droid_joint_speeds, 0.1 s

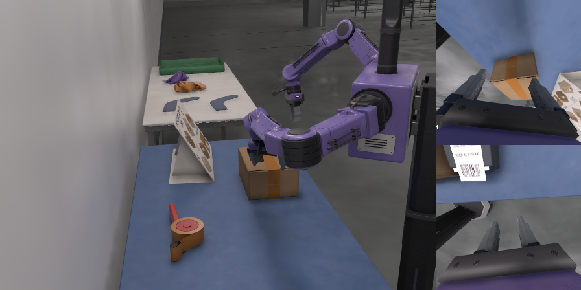R joints 137 35 -6 85 -5 -67 148, 484 -457 172, -14 10 -99, 59 -79 -16, 40. L joints 81 73 91 128 -59 -72 -20, 396 153 198, 0 -50 -87, 100 1 0, 94. Torso joints 773. Base. Camera -108 1552 822, 42 -84 -35, -90 -44 -4

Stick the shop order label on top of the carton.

[0.24, 0.35, -0.08, 0.21, 0.17, 0.20, 0.03, 0.57, 0.00, 0.01, 0.00, 0.00, 0.00, 0.00, -0.01, 0.00, 0.001, 0.000, 0.000, 0.00]
